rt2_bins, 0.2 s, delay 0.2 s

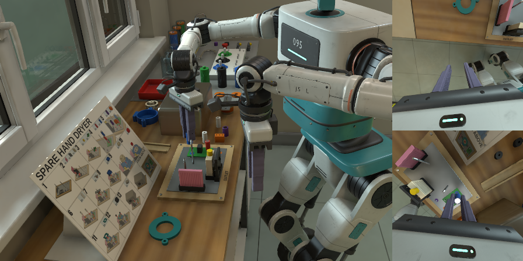R 444 -151 98, 1 0 -100, 27 -96 0, 19. L 399 271 198, 0 0 -100, -26 -97 0, 40. Base. Camera 712 955 764, -22 -84 -50, -95 30 -8

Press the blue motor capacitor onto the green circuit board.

0 128 128 123 128 128 128 255 128 128 128 128 128 128 175 128 128 128
